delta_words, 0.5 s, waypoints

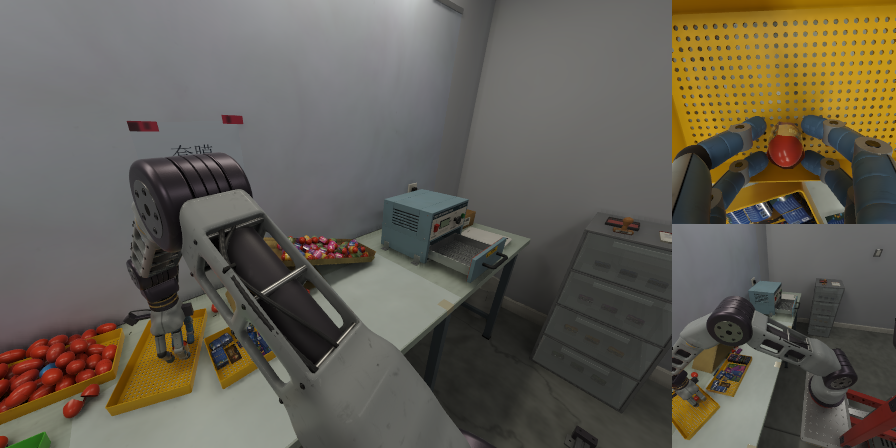R -419 558 472, 1 100 -1, -31 1 95, 30, tips 18 -23 147, 18 23 147, -18 23 147, -18 -23 147. Base. Camera 592, 0 38 92, 100 0 0

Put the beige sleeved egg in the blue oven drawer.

R right 0 close 17t500508499i500492499m500492499r500508500
